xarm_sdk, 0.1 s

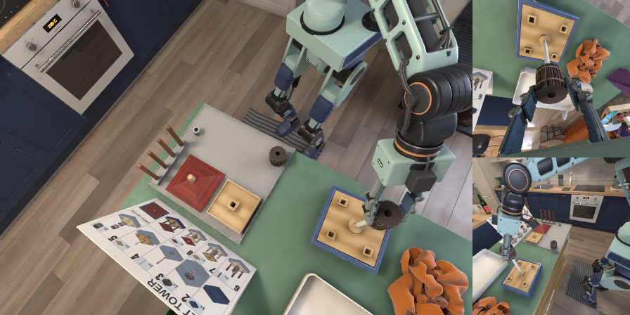R 435 557 294, 27 36 -90, -81 58 -1, 55. Base. Camera 679 473 879, -13 -35 -93, -78 62 -13
arm.set_servo_cartesian([435.5, 556.7, 293.8, -179.4, 26.4, -125.3])
arm.set_gripper_position(337)
base.move(0.0, 0.0, 0.0)

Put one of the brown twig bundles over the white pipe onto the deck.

arm.set_servo_cartesian([435.4, 556.7, 288.4, -179.4, 26.3, -125.4])
arm.set_gripper_position(277)
